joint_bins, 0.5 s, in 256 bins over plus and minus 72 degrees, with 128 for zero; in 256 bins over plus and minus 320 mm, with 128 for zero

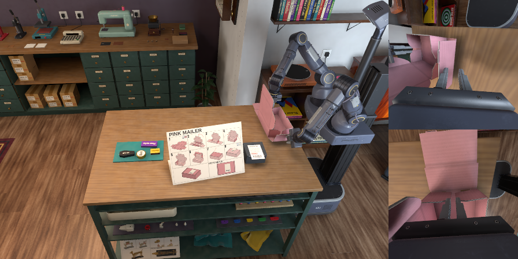R joints 0 41 21 104 -44 51 -44, 448 -101 74, 1 0 -100, -100 -5 -1, 12. L joints 3 36 -30 103 43 62 -53, 431 234 81, 4 -67 -74, -4 74 -67, 25. Torso joints 560. Base. Camera 1116 1432 1249, -6 -75 -66, -100 8 1

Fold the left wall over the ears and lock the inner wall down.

128 128 128 128 128 128 128 35 130 130 137 136 146 123 112 177 128 128 128 128
